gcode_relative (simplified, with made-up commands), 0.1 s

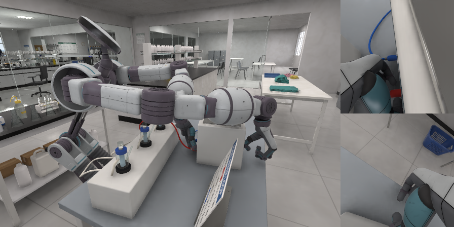R 918 -259 887, -46 17 -87, 82 -30 -49, 19, tips 24 27 132, 26 79 136, 9 54 93. L 651 -237 888, 32 -47 -82, 1 -86 50, 19, tips 24 -31 133, 25 -86 135, 9 -54 93. Base. Camera 594 -1017 1360, -8 94 -33, 100 8 -2

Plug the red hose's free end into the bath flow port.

T1 G91 G1 X0.0 Y0.0 Z0.0 A0.0 B0.0 C0.0 S21.7
T2 G91 G1 X-3.6 Y0.8 Z12.9 A0.0 B0.0 C0.0 S19.6
